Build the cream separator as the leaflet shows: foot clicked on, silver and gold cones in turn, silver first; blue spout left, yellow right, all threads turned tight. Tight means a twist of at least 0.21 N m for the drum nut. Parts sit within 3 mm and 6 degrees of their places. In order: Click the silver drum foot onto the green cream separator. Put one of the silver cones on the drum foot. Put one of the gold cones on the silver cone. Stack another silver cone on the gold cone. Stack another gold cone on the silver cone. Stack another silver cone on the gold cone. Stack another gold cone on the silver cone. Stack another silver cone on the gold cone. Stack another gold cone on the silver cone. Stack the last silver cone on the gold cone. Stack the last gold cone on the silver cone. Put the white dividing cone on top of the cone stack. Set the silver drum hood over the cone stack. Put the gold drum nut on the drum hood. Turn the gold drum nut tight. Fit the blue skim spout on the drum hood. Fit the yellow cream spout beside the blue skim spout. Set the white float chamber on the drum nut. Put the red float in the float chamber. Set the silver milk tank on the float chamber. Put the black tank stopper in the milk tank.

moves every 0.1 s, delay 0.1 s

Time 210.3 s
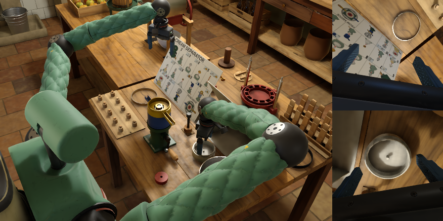C541 R546774492500600500455500411110e578660383 L496710590500600500413500549110e378695574

R500519499e502514512
R500515499e501511511
R499509499
R499504498
hold
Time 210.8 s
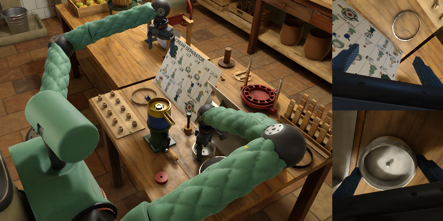C541 R546783492500600500455500411110e578664387 L496710590500600500413500549110e378695574

R500499499
R500499499501500500460
R500499499501500500460
R500498499500500500460
R500498499500500500460
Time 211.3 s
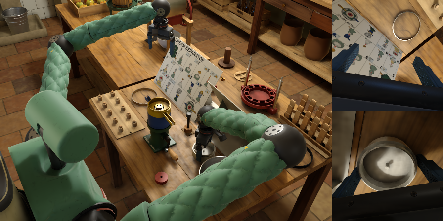C541 R546783491500600500455500411104e579664386 L496710590500600500413500549110e378695574

R499497499500500500490
R499491499500500500490
R499482499500500500490
R499468499
R498457499e495485494
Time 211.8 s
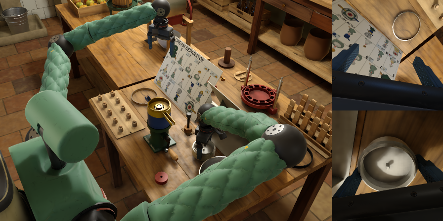C541 R546780492500600500455500411105e578662385 L496710590500600500413500549110e378695574

R496450500e493481494
R493448502e492483496 L499498498
R490447504e491483498
R486450504e490484501
R482452506e488484505
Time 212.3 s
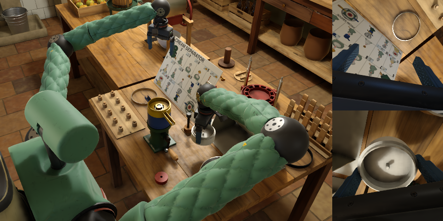C541 R543754493500600500455500411105e574650379 L496710590500600500413500549110e377695574

R479453507e486485508
R475454508e485485511
R472457510e485486514
R468460511e483486518
R465464512e482488520
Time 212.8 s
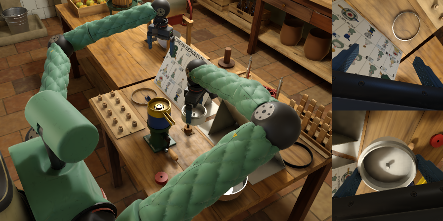C541 R531729498500600500455500411105e565639381 L496710590500600500413500549110e378695574

R462467514e480489523
R459471515e479490526
R456477516e478492529
R457485516e478495530
R461497514
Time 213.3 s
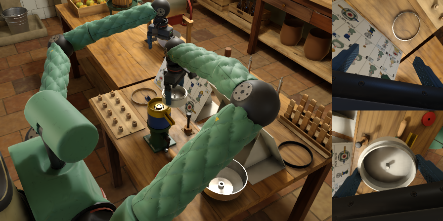C541 R510713506500600500454500411105e553630390 L496710590500600500413500549110e378695574

R469507511
R481512506
R491512501
R498507498
hold
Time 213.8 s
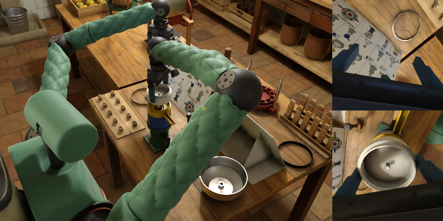C541 R495717512500600500454500411105e547630400 L496710590500600500413500549110e378695574

hold
R499498499
hold
hold
R500503498
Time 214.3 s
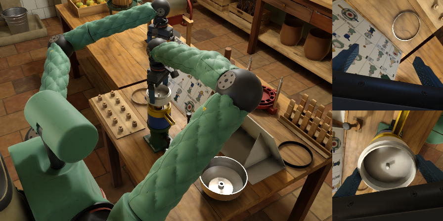C541 R495718512500600500455500411105e547630400 L496710590500600500413500549110e378695574

R501508498
R500513499
R500515499e501509511
R500513498
R499508498
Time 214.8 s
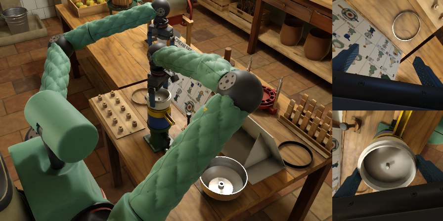C541 R496724512500600500455500411105e548632402 L496710590500600500413500549110e378695574

R499505498
R500504499
hold
hold
hold
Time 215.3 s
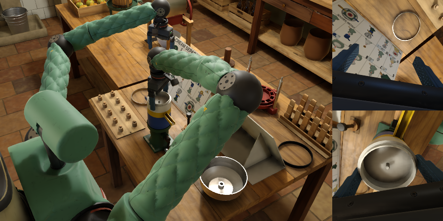C541 R496727512500600500454500411105e548633403 L496710590500600500413500549110e378695574

R500501498500500500510
hold
hold
hold
R499494499
R499486499
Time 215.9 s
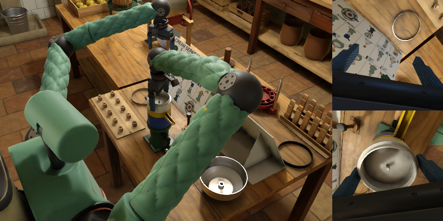C541 R496728512500600500454500411110e548633403 L496710590500600500413500549110e378695574

R499476497
R500468495e497493496
R501468486e499491489
R501475471e505492479
R502486458e510494472
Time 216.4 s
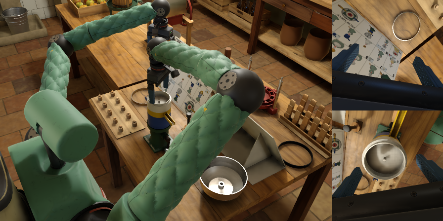C541 R496714508500600500454500411110e547628397 L496710590500600500413500549110e378695574

R502497450e513496468
R502509447e515499468
R502518448e516502471
R502525453e515506477
R502531456e515508481
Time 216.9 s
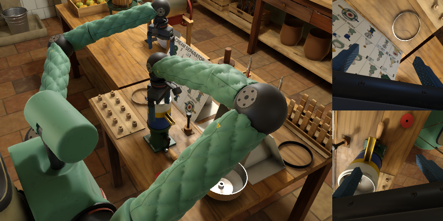C541 R497718481500600501455501411110e554624377 L496710590500600500413500549110e378695574

R502536459499500500460e514510487
R501539465e513511494
R501545469e513514501
R501547474e512515507
R501548479e510516514
